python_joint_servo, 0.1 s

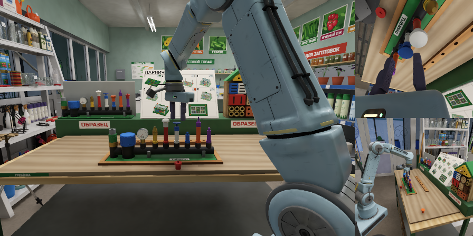R joints 6 19 -17 97 -15 76 43, 508 -154 173, 0 0 -100, 100 1 0, 37. Torso joints 448. Base. Camera 42 324 288, 67 -72 -18, -73 -69 0
arm.servo_j([0.103, 0.335, -0.298, 1.699, -0.266, 1.329, 0.753])
arm.gripper.move(0.037)
torso.move(0.448)
base.move(0.000, 0.000, 0.000)

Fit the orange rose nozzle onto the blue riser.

arm.servo_j([0.165, 0.279, -0.294, 1.693, -0.313, 1.401, 0.565])
